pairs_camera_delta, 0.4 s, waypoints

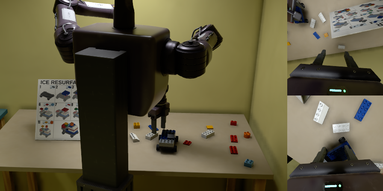R 71 156 1728, 0 93 36, 62 -28 73, 61. L -108 -140 1842, 0 93 36, -95 -11 29, 62. Base. Camera 852, 0 -93 -36

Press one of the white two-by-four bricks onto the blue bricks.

R: position x=+2 y=+0 z=-3 rotation rx=+0.1 ry=+0.0 rz=+0.1 | L: position x=+2 y=-1 z=-3 rotation rx=+0.1 ry=+0.0 rz=+0.0 | base forward=+7 left=+8 turn_left=+0.0
